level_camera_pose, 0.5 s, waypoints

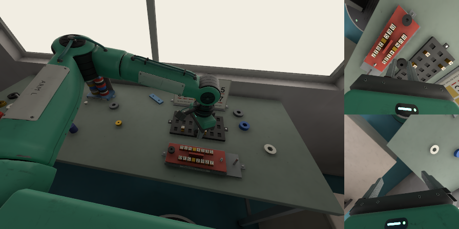R 601 329 197, 0 100 -1, -70 1 71, 110. L 102 446 331, -1 100 0, -32 0 95, 29. Base. Camera 560, 0 72 70, 100 0 0
R650582299500600499430501571110 L526612333499600500468500595029 B500500500

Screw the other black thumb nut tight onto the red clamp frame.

L547613316499600500437500577023
